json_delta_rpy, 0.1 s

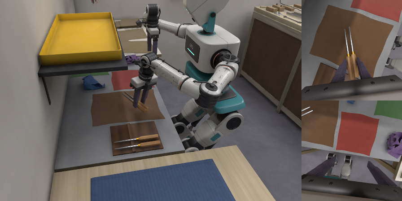R 335 -163 175, 0 0 -100, 0 -100 0, 128. L 486 199 66, 16 -15 -98, -88 -47 -7, 38. Base. Camera 657 1172 756, -19 -80 -56, -97 22 1

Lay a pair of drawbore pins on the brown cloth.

{"left": {"position": {"x": 1.4, "y": -9.0, "z": -2.3}, "rotation": {"roll": 0.8, "pitch": 0.1, "yaw": -3.9}, "grip": 0.23}}
